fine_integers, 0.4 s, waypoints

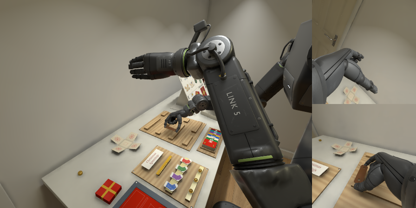R 510 33 860, 1 58 -82, 100 -1 1, 37, tips 12 5 104, 12 72 105, 5 37 59, -8 34 53, -18 33 48. L 491 261 1223, 74 -61 -27, -64 -77 -1, 81, tips 13 10 103, 18 -89 104, 3 -89 105, -11 -90 102, -24 -88 86. Base. Camera 233 619 1296, 49 -76 -42, -84 -55 2
51004,3297,86032,-18773,-18706,-6072,3672,1220,511,10405,1235,7221,10488,521,3665,5943,-819,3374,5323,-1824,3292,4791,49135,26059,122318,20892,-7667,15969,8060,1263,1030,10331,1775,-8899,10427,333,-8948,10526,-1057,-9013,10209,-2367,-8785,8576,0,0,0

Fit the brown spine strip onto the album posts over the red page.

36272,181,85835,-18721,-18701,-6066,2200,1246,778,10410,1252,6880,10494,518,3660,6022,-823,3383,5314,-1805,3292,4838,49136,26074,122314,20914,-7673,15967,8060,1263,1028,10332,1775,-8898,10428,333,-8947,10526,-1057,-9014,10208,-2367,-8785,8576,-17,-5,0
